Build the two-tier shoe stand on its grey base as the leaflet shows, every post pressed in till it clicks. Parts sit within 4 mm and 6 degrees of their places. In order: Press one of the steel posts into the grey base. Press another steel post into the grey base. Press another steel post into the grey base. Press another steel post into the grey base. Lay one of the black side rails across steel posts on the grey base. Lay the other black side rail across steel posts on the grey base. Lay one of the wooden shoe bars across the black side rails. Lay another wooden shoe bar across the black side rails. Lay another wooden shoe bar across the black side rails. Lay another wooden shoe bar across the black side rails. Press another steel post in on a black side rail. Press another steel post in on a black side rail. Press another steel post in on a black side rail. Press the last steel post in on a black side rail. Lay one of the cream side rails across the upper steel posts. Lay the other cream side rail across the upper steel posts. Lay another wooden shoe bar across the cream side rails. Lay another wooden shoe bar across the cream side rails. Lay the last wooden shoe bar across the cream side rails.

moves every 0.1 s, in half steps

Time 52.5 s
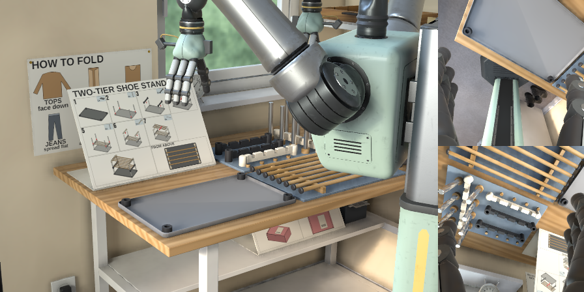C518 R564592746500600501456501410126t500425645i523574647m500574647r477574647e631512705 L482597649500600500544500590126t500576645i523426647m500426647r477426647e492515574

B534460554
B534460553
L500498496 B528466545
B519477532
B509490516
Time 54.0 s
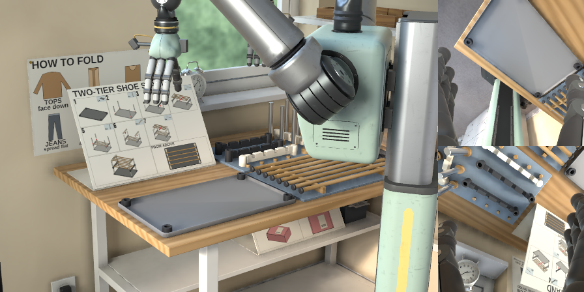C518 R533592762500600500471500404126t500425645i523574647m500574647r477574647e604512734 L468597653500600500529500596126t500576645i523426647m500426647r477426647e491514580

R500496500 L501496498
R501488498e496488502 L501488498e499490504
R502476497e496478502 L502478497e498480503
R504468495e498470503 L502470497e498472503
R501462496e496466502 L501464496e499466504
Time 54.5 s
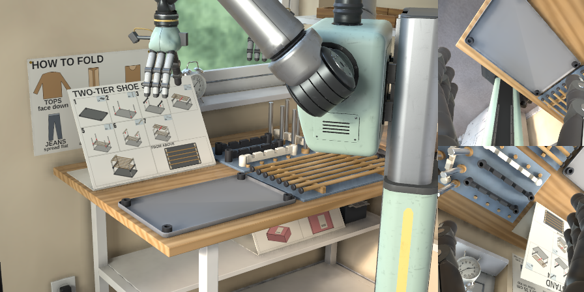C518 R533587762500600500471500404126t500425645i523574647m500574647r477574647e604508734 L468592654500600500529500596126t500576645i523426647m500426647r477426647e491510580

R501456496e494458501 L500454497e502460504
R501448498e494454498 L502448497e505456504
R502448497e495454496 L502448497e505456504
R502452497e496456499 L502454497e502458504
R502458497e496460502 L502460497e499462504
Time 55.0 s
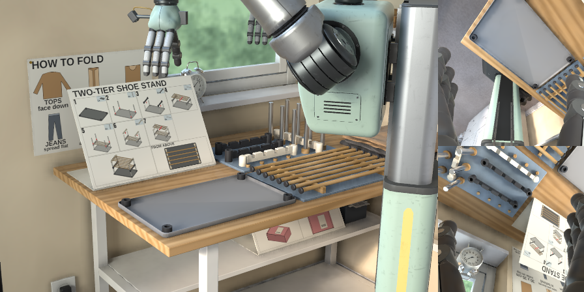C518 R533575762500600500471500404126t500425645i523574647m500574647r477574647e604497733 L468579653500600500529500596126t500576645i523426647m500426647r477426647e491499580

R501458498e496460502 L501458498e499462504
R501460498e496460502 L501460498e499462504
R502458497e496460502 L502460497e499460504
R501454496e496458502 L501456496e500460503
R501456496e496458502 L501456496e500460503
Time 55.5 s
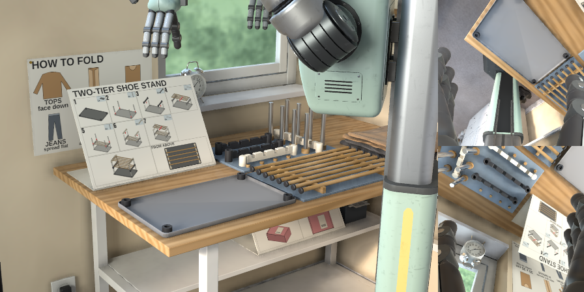C518 R533563762500600500471500404126t500425645i523574647m500574647r477574647e604485733 L468568654500600500529500596126t500576645i523426647m500426647r477426647e491488580

R502460497e496460502 L502460497e498462503
R502458497e496460502 L502458497e499462504
R502458497e496460502 L502458497e499460504
R502458497e496458502 L501458498e499460504
R502456497e494458501 L502458497e499460504
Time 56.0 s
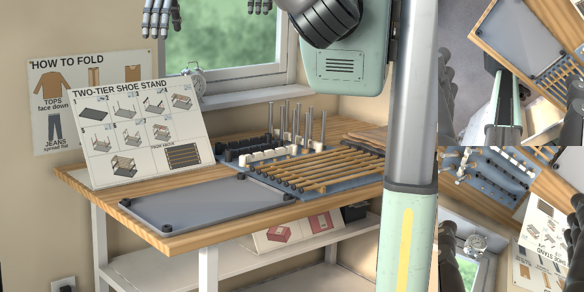C518 R533553762500600500471500404126t500425645i523574647m500574647r477574647e604474733 L468557654500600500529500596126t500576645i523426647m500426647r477426647e491477580

R501456496e494458501 L502458497e499460504
R501456496e496458502 L501458496e500460503
R502456497e496458502 L501456496e499460504
R502456497e496458502 L502456497e499458504
R502456497e496458502 L502456497e499458504
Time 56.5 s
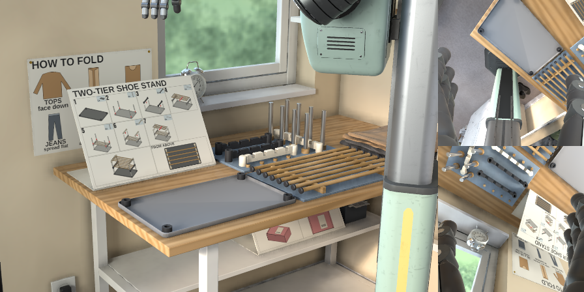C518 R533541762500600500471500404126t500425645i523574647m500574647r477574647e604463733 L468546654500600500529500596126t500576645i523426647m500426647r477426647e491465580

R502458497e495458504 L502458497e499460504
R502456497e493458502 L502458497e499460504
R502454497e494458501 L502456497e501458506
R501456496e494458501 L501458496e499460504
R501458496e494458501 L501458496e499460504
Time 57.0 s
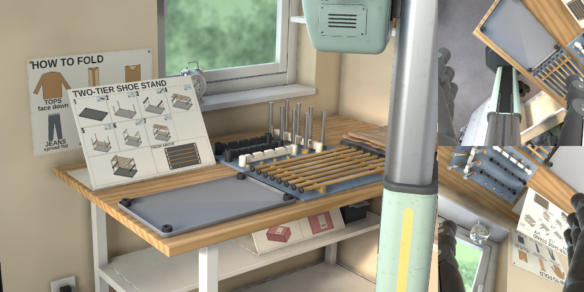C518 R533530762500600500471500404126t500425645i523574647m500574647r477574647e604452733 L468535654500600500529500596126t500576645i523426647m500426647r477426647e491454580

R502456497e494458501 L502458497e499460504
R502460497e495460504 L502460497e499460504
R502468497e497464508 L502468497e495464504
R502476497e497472508 L502476497e495474504
R501484498e496486505 L502486497e496486505
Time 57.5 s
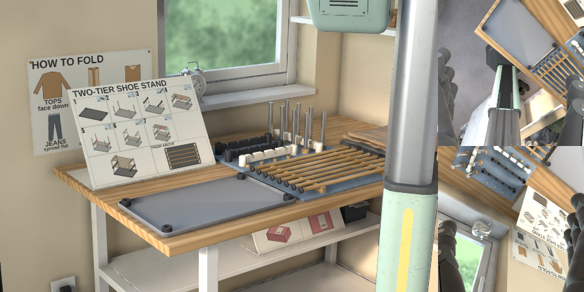C518 R533522762500600500471500404126t500425645i523574647m500574647r477574647e604442734 L468526654500600500529500596126t500576645i523426647m500426647r477426647e491444580

hold
R501496496
hold
hold
hold
E493509
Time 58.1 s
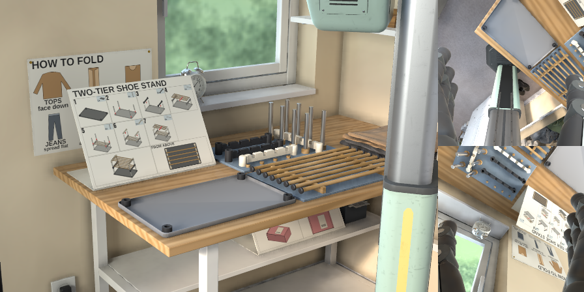C518 R533521762500600500471500404126t500425645i523574647m500574647r477574647e604441734 L468526654500600500529500596126t500576645i523426647m500426647r477426647e491443580

E481525
E472537
E475533
hold
hold
